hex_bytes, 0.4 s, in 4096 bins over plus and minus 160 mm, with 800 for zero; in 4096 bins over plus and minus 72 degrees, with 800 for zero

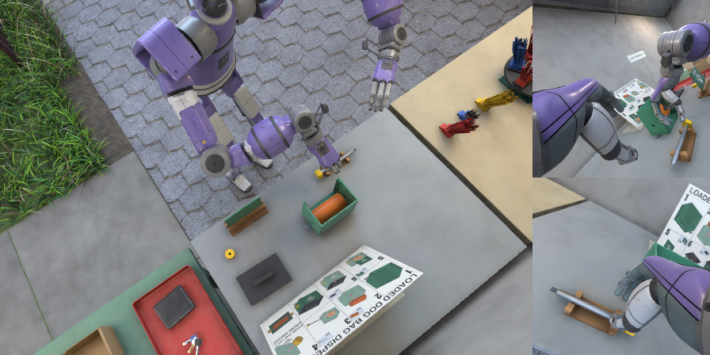R 135 1123 499, 15 99 9, 55 -1 -84, 29, tips 15 25 124, 24 69 125, 6 69 125, -10 41 66. L 269 1006 649, -18 74 -65, 20 67 71, 63, tips 15 -7 124, 21 -86 126, 4 -86 125, -12 -86 122. Base. Camera 2037, -7 93 37, 100 7 0

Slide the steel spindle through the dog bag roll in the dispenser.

8048008088088047FBB2680080080080080080080080080080080080080080080080080080056F800800800800800800800800800800800800800800800
